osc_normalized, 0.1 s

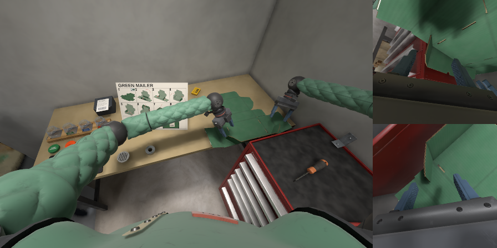R 700 -598 96, -45 28 -85, 31 94 15, 76. L 619 -267 97, -28 -47 -84, 75 -65 11, 76. Base. Head -2 52. Camera 139 -11 789, 61 -2 -79, -4 -100 -1

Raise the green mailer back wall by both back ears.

[0.155, 0.050, 0.018, -0.027, -0.148, 0.130, -0.52, 0.051, 0.021, 0.021, 0.099, 0.080, 0.197, -0.52, 0.000, 0.000, 0.000, 0.000, 0.000]
